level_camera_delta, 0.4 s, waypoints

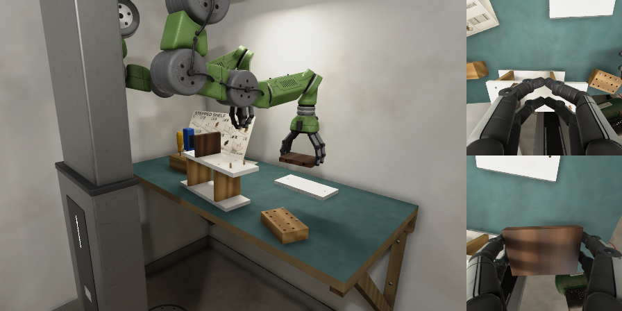R 243 297 1004, -1 100 0, 79 1 -61, 113, tips 18 -67 148, 18 62 148, -18 63 148, -18 -66 147. L 33 216 1171, 0 100 0, 62 0 -78, 0, tips 18 7 146, 18 -6 146, -18 -5 146, -18 8 146. Base. Camera 503, 0 28 96, 100 0 0

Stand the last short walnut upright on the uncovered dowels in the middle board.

R491494497500500499485t500539502i500434489m500434490r500570490 L491496497500500499500t500498499i500504498m500505498r500496499 B436532501
